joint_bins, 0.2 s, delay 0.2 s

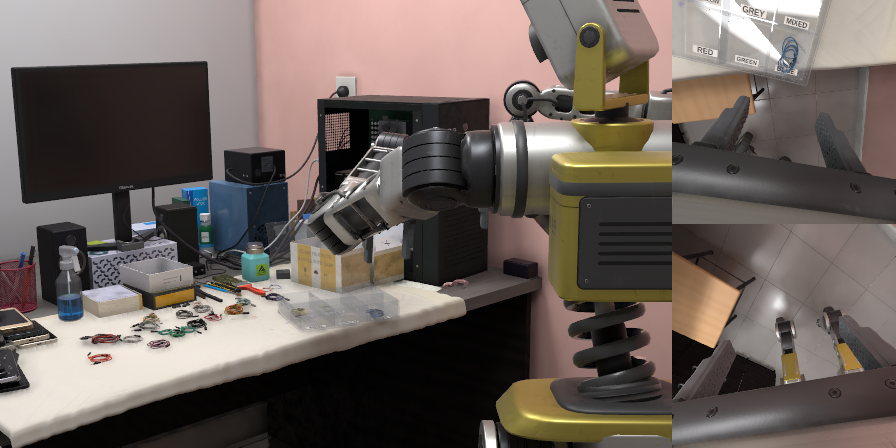R joints 97 2 -85 85 -83 96 -96, 397 68 240, 0 0 -100, 0 -100 0, 110. L joints 60 32 -39 71 47 -104 45, 572 299 142, 13 7 -99, 43 -90 -1, 70. Torso joints 385. Camera -1157 265 544, 98 8 -19, 7 -100 -2

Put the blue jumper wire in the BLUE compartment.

128 128 128 128 128 128 128 255 128 128 129 129 129 128 128 162 128
